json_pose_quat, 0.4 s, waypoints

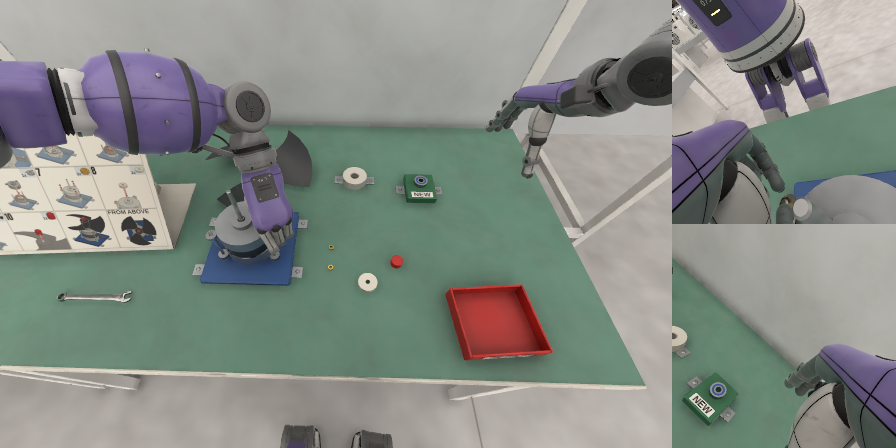R 528 -265 209, 0 0 -100, 97 23 0, 96, tips 15 -12 123, 21 106 124, 4 106 125, -13 107 122. L 386 149 90, 2 6 -100, 88 48 4, 6, tips 18 -32 106, 18 -62 108, 6 -44 74, -10 -40 66. Base. Head 4 55. Camera 115 5 536, 57 4 -82, 8 -100 0
{"right": {"position": [0.528, -0.265, 0.209], "rotation": [0.000, -0.622, -0.783, -0.001], "gripper": 0.096, "thumb": [0.015, -0.012, 0.123], "index": [0.021, 0.106, 0.124], "middle": [0.004, 0.106, 0.125], "ring": [-0.013, 0.107, 0.122]}, "left": {"position": [0.386, 0.149, 0.090], "rotation": [0.008, -0.511, -0.859, -0.029], "gripper": 0.006, "thumb": [0.018, -0.032, 0.106], "index": [0.018, -0.062, 0.108], "middle": [0.006, -0.044, 0.074], "ring": [-0.010, -0.040, 0.066]}, "base": [0.000, 0.000, 0.000], "head": [0.075, 0.962]}

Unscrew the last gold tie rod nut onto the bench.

{"left": {"position": [0.385, 0.151, 0.090], "rotation": [-0.005, -0.820, -0.572, -0.038]}}
